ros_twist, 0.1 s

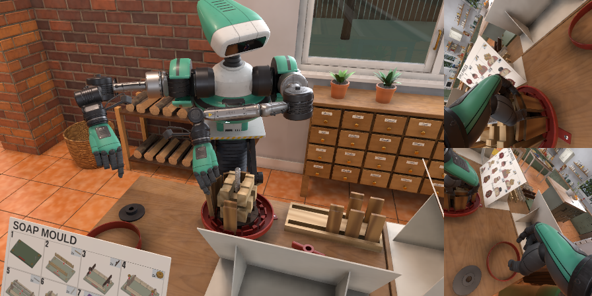R 506 -368 1052, 1 1 -100, 86 51 1, 28, tips 15 17 124, 15 77 125, 6 43 74, -10 40 66, -21 39 60. L 485 -105 960, -2 24 -97, -100 3 3, 19, tips 15 -23 124, 15 -69 125, 6 -45 63, -10 -43 56, -22 -42 51. Base. Camera 1321 -72 1598, -86 2 -51, 3 100 -2

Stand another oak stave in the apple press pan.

right_twist: {linear: {x: 0.000, y: 0.000, z: 0.000}, angular: {x: 0.00, y: 0.00, z: 0.00}}
right_gripper: {position: 0.028}
right_thumb: {thumb_x: 0.000, thumb_y: 0.000, thumb_z: 0.000}
right_index: {index_x: 0.000, index_y: 0.000, index_z: 0.000}
right_middle: {middle_x: 0.000, middle_y: 0.000, middle_z: 0.000}
right_ring: {ring_x: 0.000, ring_y: 0.000, ring_z: 0.000}
right_little: {little_x: 0.000, little_y: 0.000, little_z: 0.000}
left_twist: {linear: {x: 0.000, y: 0.024, z: -0.026}, angular: {x: -0.18, y: 0.05, z: 0.00}}
left_gripper: {position: 0.004}
left_thumb: {thumb_x: 0.000, thumb_y: 0.000, thumb_z: 0.000}
left_index: {index_x: 0.000, index_y: 0.000, index_z: 0.000}
left_middle: {middle_x: 0.000, middle_y: 0.000, middle_z: 0.000}
left_ring: {ring_x: 0.000, ring_y: 0.000, ring_z: 0.000}
left_little: {little_x: 0.000, little_y: 0.000, little_z: 0.000}
cmd_vel: {linear: {x: 0.000, y: 0.000}, angular: {z: 0.00}}
